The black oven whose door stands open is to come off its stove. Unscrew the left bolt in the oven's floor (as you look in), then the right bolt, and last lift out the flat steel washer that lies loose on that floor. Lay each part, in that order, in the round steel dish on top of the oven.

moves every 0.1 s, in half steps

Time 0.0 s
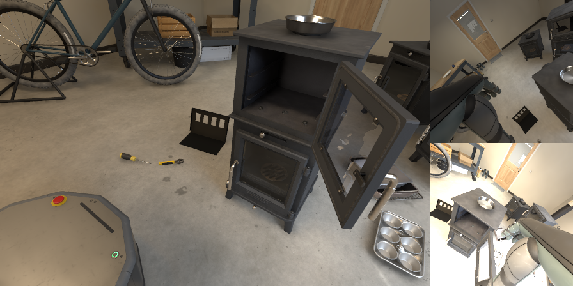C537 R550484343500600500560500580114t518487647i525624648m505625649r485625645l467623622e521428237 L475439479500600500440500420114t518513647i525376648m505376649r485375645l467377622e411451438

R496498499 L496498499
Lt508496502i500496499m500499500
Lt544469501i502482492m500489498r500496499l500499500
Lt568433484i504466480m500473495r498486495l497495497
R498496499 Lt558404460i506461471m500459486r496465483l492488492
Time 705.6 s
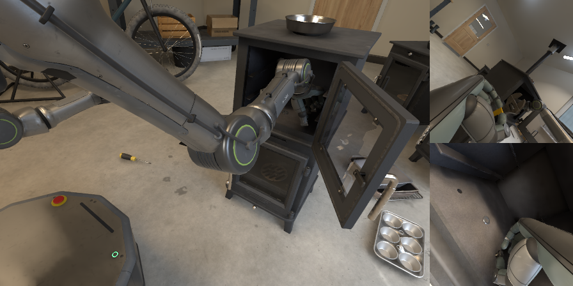C537 R583602422540591489541493591010t520536628i521575630m507552588r489548579l475546571e505562335 L463580440580500440441518421004t520462629i522433631m508447574r488448566l474450560e351590386

hold
Ri501494499
Rt500497499i501494499
Ri500495500
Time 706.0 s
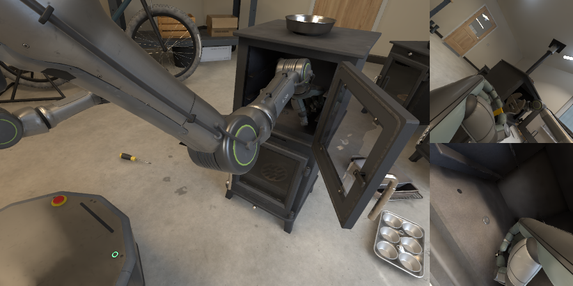C537 R583601422540591489541493591003t521539628i522568630m507552588r489548579l475546571e505562335 L463580439580500440441518421004t520462629i522433631m508447574r488448566l474450560e351590386

Rt500500499i500499499
Rt500504499i500498498m500500499r500500498l500500499
Rt500505499m500500496r500500497l500500497
Rt500505499i501496498r500500496
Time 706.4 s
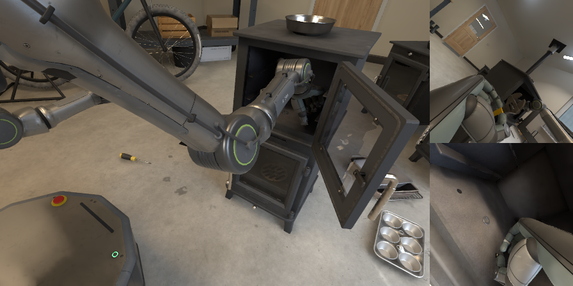C537 R583601423540591489541493591002t521540627i522567629m507552587r489548577l475546570e505562335 L463580440580500440441518421004t520462629i522433631m508447574r488448566l474450560e351590386

R498496499t500505499i501495498m500500496r500500496l501500497
Rt500505498i501494497m500500496r500500496l501501497
Rt500506498i501493497m500500496r500500497l501501497
Rt500507497i501492496m500500496r500500497l500501497
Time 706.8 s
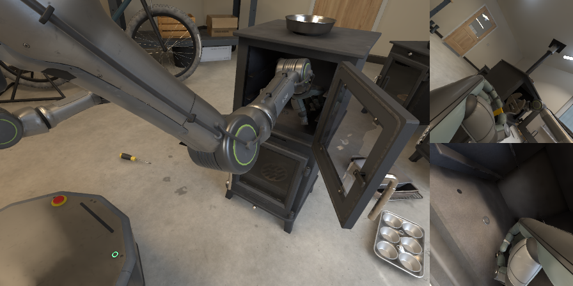C537 R583601422540591489541493591002t521540628i522568630m508552581r489547572l475547565e505562335 L463580440580500440441518421004t520462629i522433631m508447574r488448566l474450560e351590386

Rm500500496r500501497l500500497
hold
Rm500501497r499501497l500501498
hold
hold
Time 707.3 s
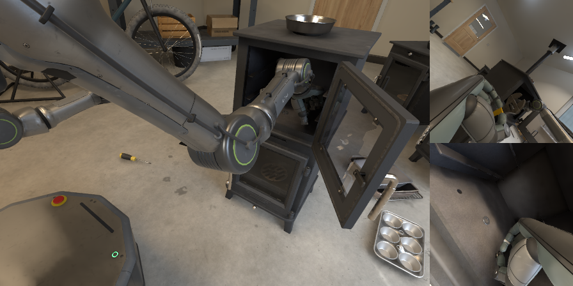C537 R583601423540591489541493591002t521540628i522567630m508553576r488549568l474549562e505562335 L463580439580500440441518421004t520462629i522433631m508447574r488448566l474450560e351590386

Rm500501499r500502499l500501499
hold
hold
Rr499502499
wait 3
Rt501505498i501496498m500500501r500500501l500500501
Rt500498500i500503500m500500502r500499502l500499502
Rt500496500i500505500m500500503r500499503
Rm500500503l501499502
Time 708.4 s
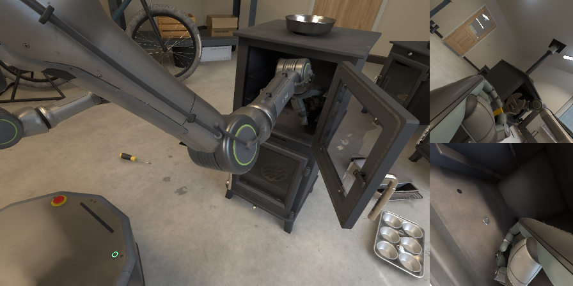C537 R583601422540591489541493591005t521539628i522570630m508554577r488551569l474549562e505562335 L463580439580500440441518421004t520462629i522433631m508447574r488448566l474450560e351590386

Rt501498500m500500503r500500502l501500502
Rm500500503r500500502l501500502
Ri499499500
Rt501502499i500496499r500500502l501500501
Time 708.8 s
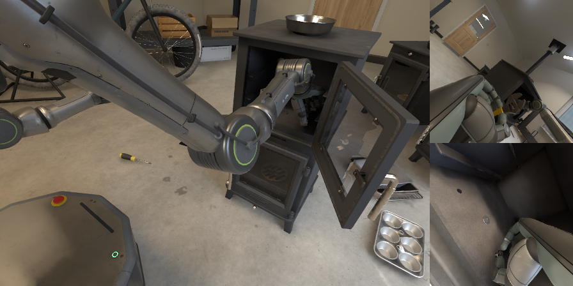C537 R583601422540591489541493591008t522537628i521572630m508554581r488550572l474548565e505562335 L463580439580500440441518421004t520462629i522433631m508447574r488448566l474450560e351590386

Rt500507498i501492498m500500501l500500501
Rt501511497i502489497
Rt498509498i501491497m500500501l500500501
Rm500500501r500499501
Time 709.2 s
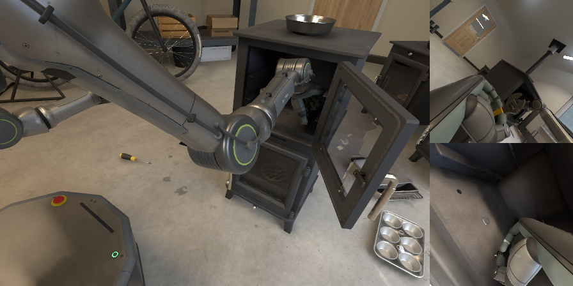C537 R583601423540591489541493591002t522540628i522567630m508554582r488550573l474548566e505562335 L463580439580500440441518421004t520462629i522433631m508447574r488448566l474450560e351590386

Rt498509497i502491496
Rt498509496m500500501
Rt497510496i503491495
Rt496511496i503491496
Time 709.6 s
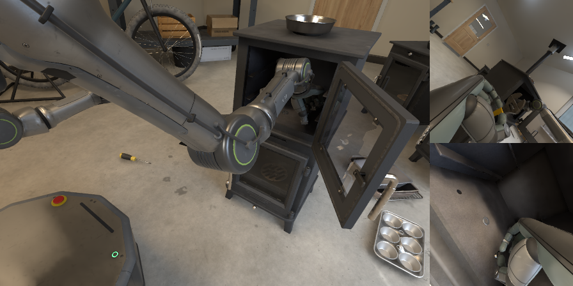C537 R583601423540591489541493591002t519541629i524567630m508554583r488550574l474548566e505562335 L463580439580500440441518421004t520462629i522433631m508447574r488448566l474450560e351590386

Ri503490496
Rt498512496l501500501
Ri500491496
Rt497502499i503499500m500500501
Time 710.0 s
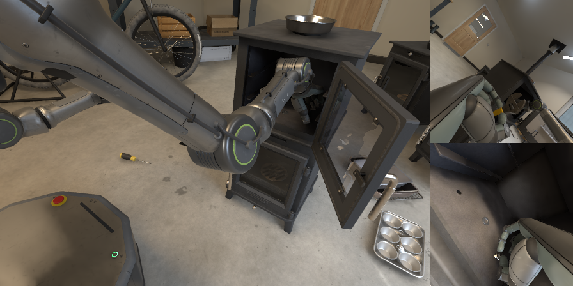C537 R583601423540591489541493591000t514543629i529564630m508554583r488550574l474548567e505562335 L463580439580500440441518421004t520462629i522433631m508447574r488448566l474450560e351590386

Rt495499499i504502500
Rt495498499i504504500
Rt499496500i501505501
R498498499t505496500i496506501
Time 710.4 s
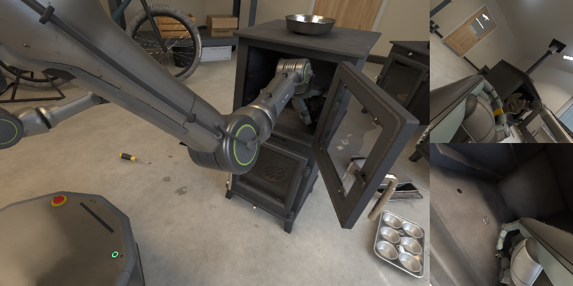C537 R583602422540591489541493591003t510540628i532568630m508554583r488550574l474548567e505562335 L463580440580500440441518421004t520462629i522433631m508447574r488448566l474450560e351590386

Rt510496500i491505500
Rt511497500i490503500
Rt507500499i494499499
Rt503505498i498494498
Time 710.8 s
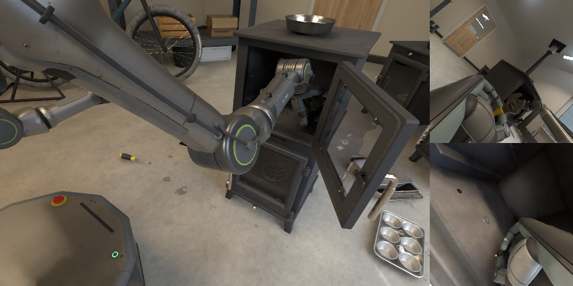C537 R583601422540591489541493591007t522538628i521571630m508554583r488550574l474548567e505562335 L463580440580500440441518421004t520462629i522433631m508447574r488448566l474450560e351590386

Rt501510497i501490497
Rt501510497i502490497
Rt499508498
Rt498509497i502491496
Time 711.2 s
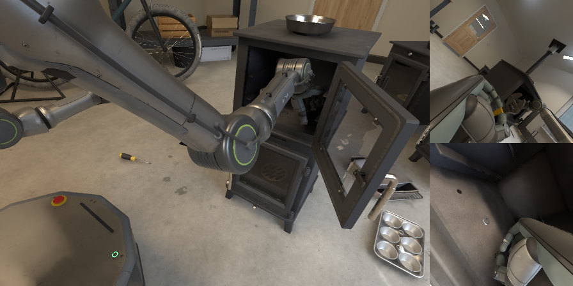C537 R583601422540591489541493591002t522541628i522567630m508554583r488550574l474548567e505562335 L463580439580500440441518421004t520462629i522433631m508447574r488448566l474450560e351590386

Rt497509497
Rt497509496i503491495
Rt497510496
Rt496511496i502490495
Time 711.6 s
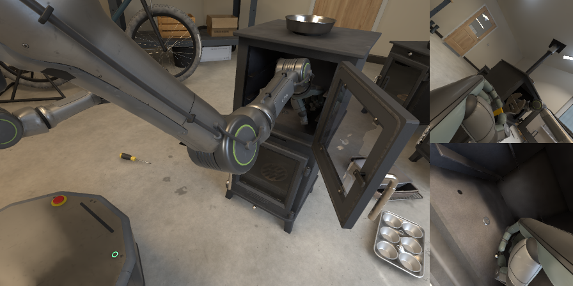C537 R582601423540591489541493591001t519541628i526566630m508554583r488550574l474548567e505562335 L463580440580500440441518421004t520462629i522433631m508447574r488448566l474450560e351590386

Ri501491496
Rt497512496i500491496
hold
Rt495501499i503502501
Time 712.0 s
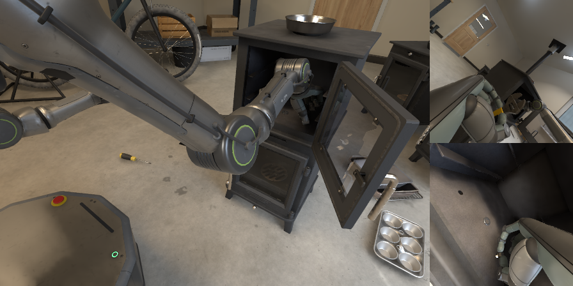C537 R582601423540591489541493591000t514542629i529563629m508554583r488550574l474548567e504562335 L463580440580500440441518421004t520462629i522433631m508447574r488448566l474450560e351590386

Rt494499499i504504501
Rt496497499i503505501
Rt502495500i499506501
Rt508496500i493506501
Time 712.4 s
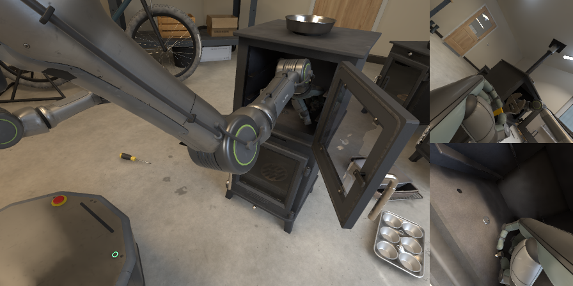C537 R583602422540591489541493591004t511539628i531569630m508554583r488550574l474548567e505562335 L463580440580500440441517421004t520462629i522433631m508447574r488448566l474450560e351590386

Rt511497500i490504500
Rt509499500i492501500
Rt505502499i497496499
Rt502508498i500491498
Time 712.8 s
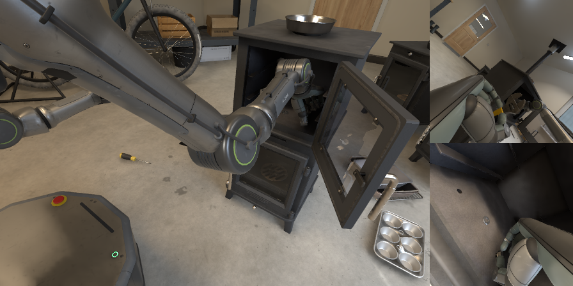C537 R583601422540591489541493591005t522539627i522569630m508554583r488550574l474548567e505562335 L463580440580500440441518421004t520462629i522433631m508447574r488448566l474450560e351590386

Rt501511497i502489497
Rt499509498i502491497
Rt498508497
Rt498509496
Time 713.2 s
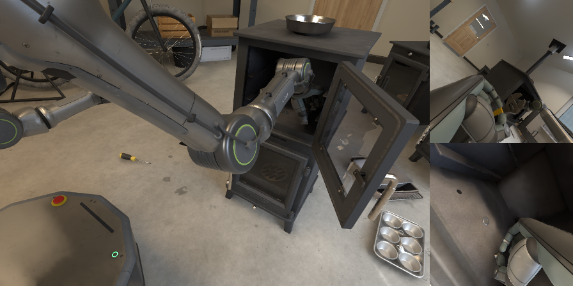C537 R583601423540591489541493591001t521541628i523567630m508554583r488550574l474548567e505562335 L463580440580500440441518421004t520462629i522433631m508447574r488448566l474450560e351590386

Rt498509496i502492496
Rt497510496
Rt497510496i503491496
Rt498510496
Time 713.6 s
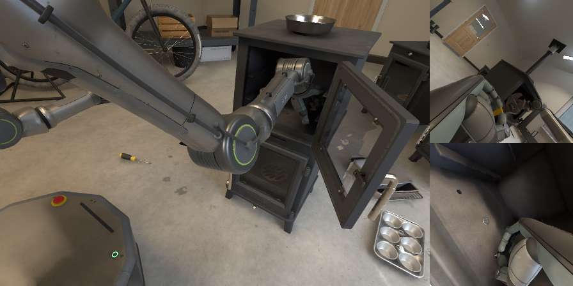C537 R583601423540591489541493591000t517542628i527565630m508554583r488550574l474548567e505562335 L463580439580500440441518421004t520462629i522433631m508447574r488448566l474450560e351590386

Rt499511496i501491496
hold
Rt496502500i502500500
Rt494499499i503503500
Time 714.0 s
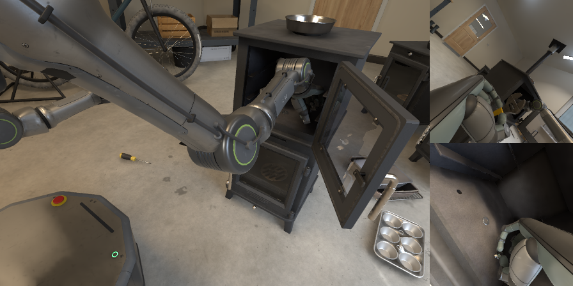C537 R583601422540591489541493591000t513543628i530564630m508554583r488550574l474548567e505562335 L463580439580500440441518421004t520462629i522433631m508447574r488448566l474450560e351590386

Rt495498499i503504500
Rt499495500i500505501
Rt506495500i495506501
Rt511496500i491505500
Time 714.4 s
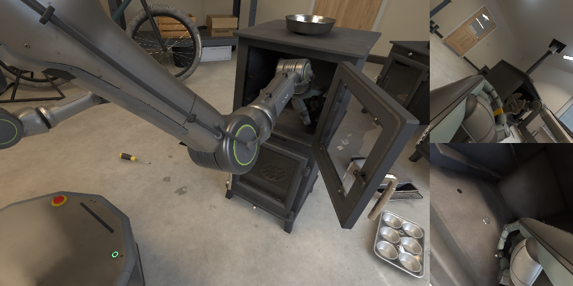C537 R583602422540591489541493591006t513538628i528571630m508554583r488550574l474548567e505562335 L463580440580500440441518421004t520462629i522433631m508447574r488448566l474450560e351590386

Rt511498500i491503500
Rt507501499i495498499
Rt503506498i499493498
Rt501510497i501489497
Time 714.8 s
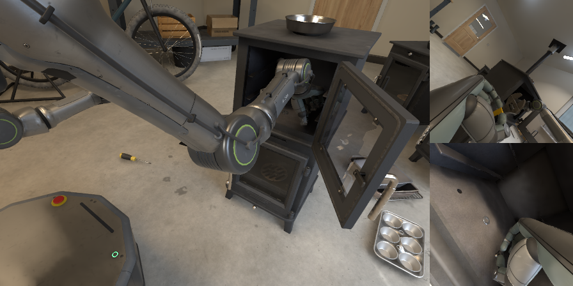C537 R583601422540591489541493591003t522540627i522568629m508554583r488550574l474548567e505562335 L463580440580500440441518421004t520462629i522433631m508447574r488448566l474450560e351590386

Rt498510498i501490497
hold
Ri502491496
Rt498509496
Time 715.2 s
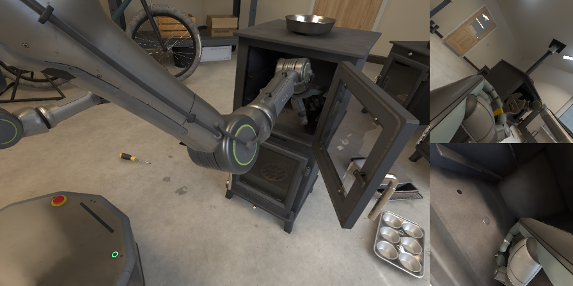C537 R583601423540591489541493591002t521541628i522568631m508554583r488550574l474548567e505562335 L463580439580500440441518421004t520462629i522433631m508447574r488448566l474450560e351590386

Rt497510496i503491495
Rt496510496i503490495
Rt496511496i503490496
Rt497512496
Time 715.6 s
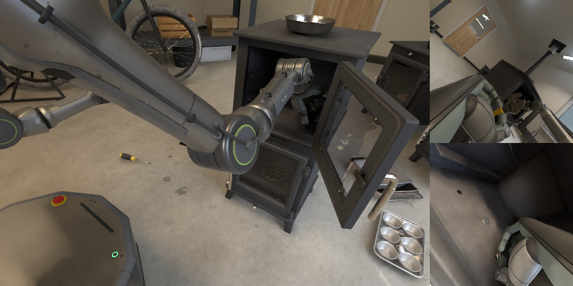C537 R583601423540591489541493591001t516541629i527566630m508554583r488550574l474548567e505562335 L463580440580500440441518421004t520462629i522433631m508447574r488448566l474450560e351590386

Ri500490496
Rt496503499i503499500
Rt495500499i504501500
Rt495498499i504503500
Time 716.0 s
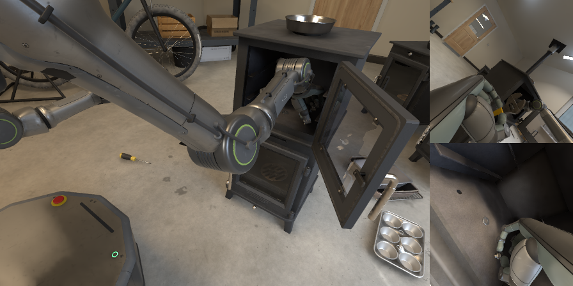C537 R583601423540591489541493591000t511543628i531564629m508554583r488550574l474548567e505562335 L463580440580500440441518421004t520462629i522433631m508447574r488448566l474450560e351590386

Rt498497499i502504500
Rt504496500i498506501
Rt509496500i492505500
Rt512497500i490504500
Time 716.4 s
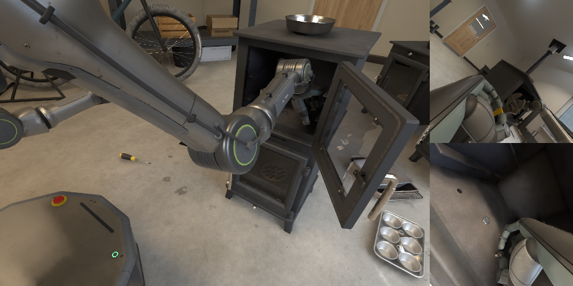C537 R583602422540591489541493591006t516538628i527571630m508554583r488550574l474548567e505562335 L463580440580500440441518421004t520462629i522433631m508447574r488448566l474450560e351590386

Ri493501500
Rt504504499i497495499
Rt501509497i500490497
Rt500511497i501489497
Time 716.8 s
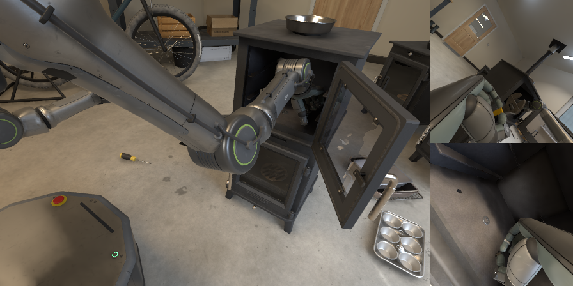C537 R583601422540591489541493591002t522541627i522568630m508554583r488550574l474548567e505562335 L463580440580500440441518421004t520462629i522433631m508447574r488448566l474450560e351590386

Rt499508498i502491497
Rt498508497
Rt497509496
Ri502491495
Rt497510496i503491495
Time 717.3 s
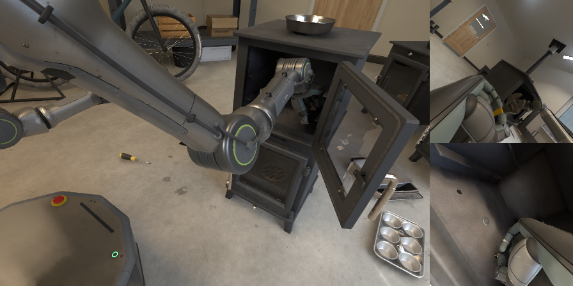C537 R583601422540591489541493591001t519542628i524567631m508554583r488550574l474548567e505562335 L463580439580500440441518421004t520462629i522433631m508447574r488448566l474450560e351590386

Rt497510496
Rt498510497i502490496
Rt499511497
Ri499491496
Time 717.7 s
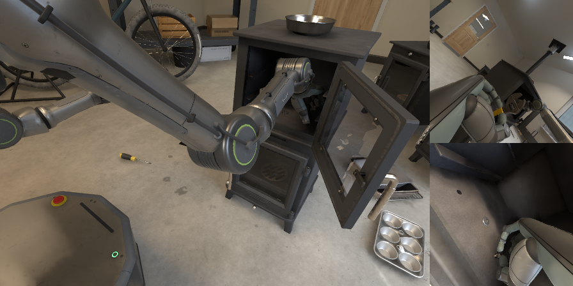C537 R583601423540591489541493591000t514542629i529564630m508554583r488550574l474548567e505562335 L463580439580500440441518421004t520462629i522433631m508447574r488448566l474450560e351590386

Rt495501500i502501500
Rt495499499i504503500
Rt496497499i503504500
Rt501495500i500506501
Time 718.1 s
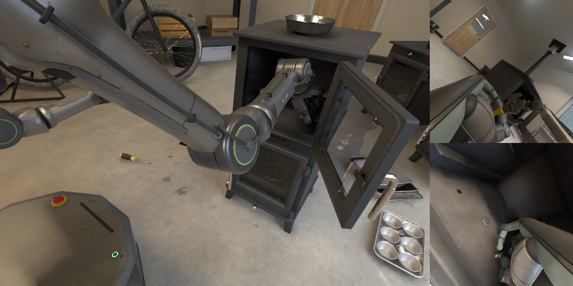C537 R583601422540591489541493591001t509541628i532567630m508554583r488550574l474548567e505562335 L463580440580500440441518421004t520462629i522433631m508447574r488448566l474450560e351590386

Rt507496500i494506500
Rt511496500i490504500
Rt510498500i492502500
Rt506501499i496497499
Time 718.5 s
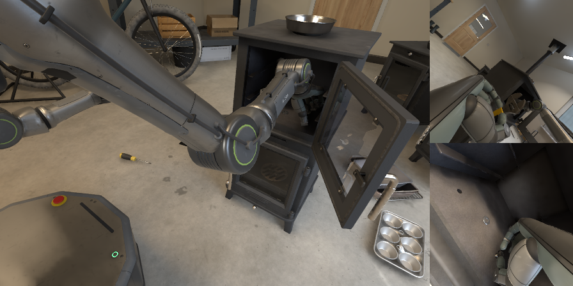C537 R583601422540591489541493591008t521537628i522572630m508554583r488550574l474548567e505562335 L463580440580500440441518421004t520462629i522433631m508447574r488448566l474450560e351590386

Rt502507498i499492498
Rt501511497i501489497
Rt498509497i501491497
Rt498509497
Ri502491496
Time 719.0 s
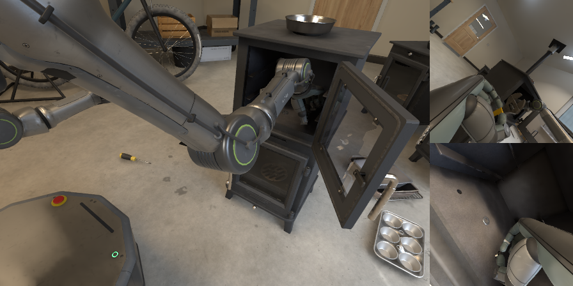C537 R583601423540591489541493591002t521541628i522568630m508554583r488550574l474548567e505562335 L463580439580500440441518421004t520462629i522433631m508447574r488448566l474450560e351590386

Rt498509497i503491496
Rt497510496
Rt496510496i503490495
Rt496511496
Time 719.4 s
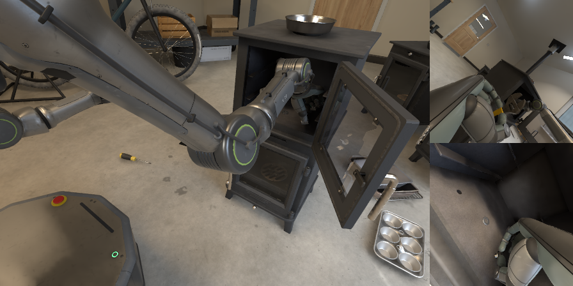C537 R583601423540591489541493591001t519541629i525567631m508554583r488550574l474548567e505562335 L463580439580500440441518421004t520462629i522433631m508447574r488448566l474450560e351590386

Rt497512496
Ri500491496
Rt496503499i503499500
Rt495500499i504501500
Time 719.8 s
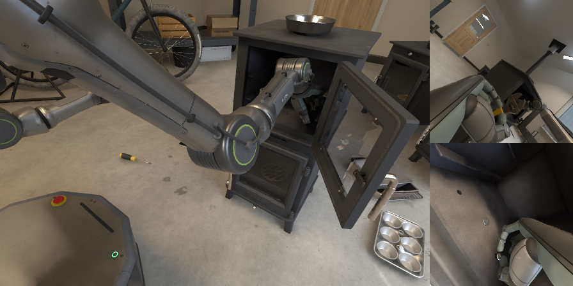C537 R583601423540591489541493591000t513543629i530564630m508554583r488550574l474548567e505562335 L463580439580500440441518421004t520462629i522433631m508447574r488448566l474450560e351590386

Rt495498499i503503500
Rt499496500i501505501
Rt505495500i496506501
Rt510496500i491505501
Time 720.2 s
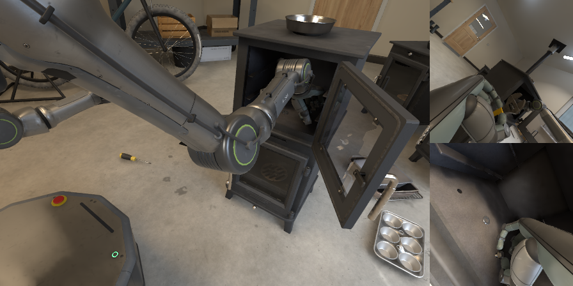C537 R583602422540591489541493591004t511540628i531569630m508554583r488550574l474548567e505562335 L463580440580500440441518421004t520462629i522433631m508447574r488448566l474450560e351590386

Rt511497500i490503500
Rt507500499i494500499
Rt504505498i499495498
Rt501510497i501490497
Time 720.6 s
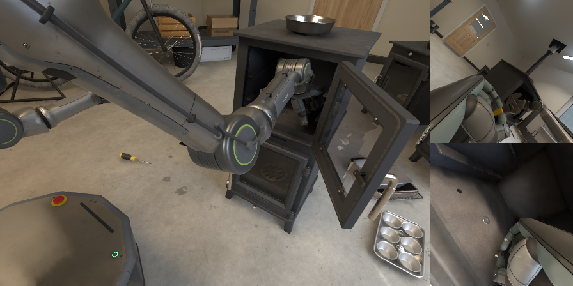C537 R583601422540591489541493591005t521539627i522570629m508554583r488550574l474548567e505562335 L463580440580500440441518421004t520462629i522433631m508447574r488448566l474450560e351590386

Rt501510497i502489497
Rt499508498
Rt498508497
Rt497509497i502491496
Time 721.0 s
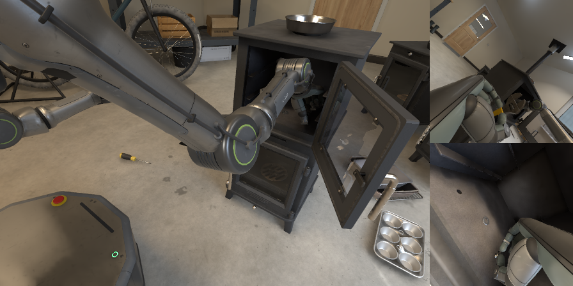C537 R583601423540591489541493591002t521541628i522567630m508554583r488550574l474548567e505562335 L463580439580500440441518421004t520462629i522433631m508447574r488448566l474450560e351590386

hold
Rt497510496i503491495
Rt497510496
Rt498511497i502491496
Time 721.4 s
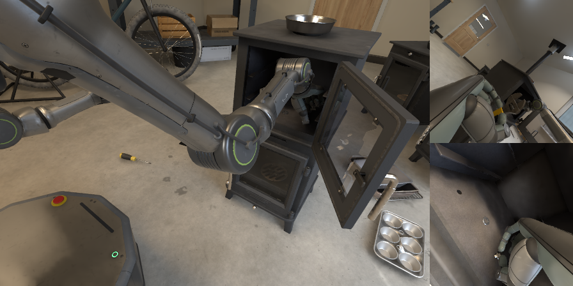C537 R583601423540591489541493591000t516542628i527566630m508554583r488550574l474548567e505562335 L463580439580500440441518421004t520462629i522433631m508447574r488448566l474450560e351590386

Rt499511497i500491496
hold
Rt495500500i503500500
Rt494498499i505503500
